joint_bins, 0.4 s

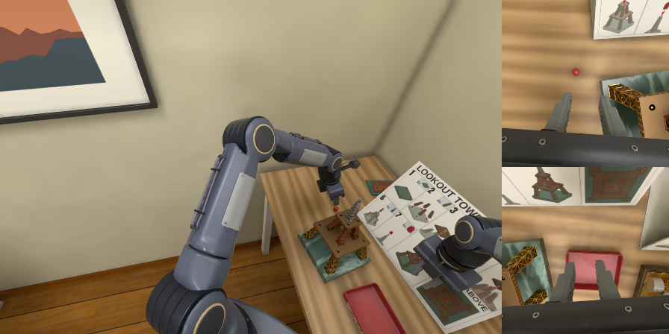R joints -3 33 2 101 -28 50 57, 468 -194 182, 0 0 -100, -55 -84 0, 26. L joints 2 59 13 72 -26 40 -27, 637 94 122, 22 -25 -94, -73 -68 1, 36. Torso joints 585. Base. Camera 40 47 801, 58 41 -71, 58 -82 0

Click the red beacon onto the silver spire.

128 128 128 128 128 128 128 61 125 170 129 73 129 139 118 83 128 128 128 128
